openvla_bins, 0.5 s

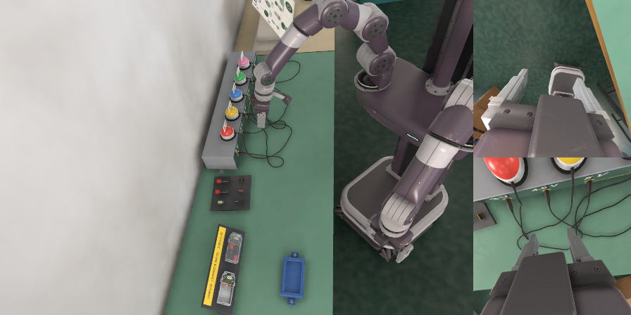R 100 -154 1313, 2 57 82, 17 -81 56, 59. L 429 249 967, 20 58 79, -56 -59 58, 94. Base. Camera 1097, -20 -58 -79

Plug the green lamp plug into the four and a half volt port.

137 122 116 128 128 128 161 128 128 128 128 128 128 255 128 128 128
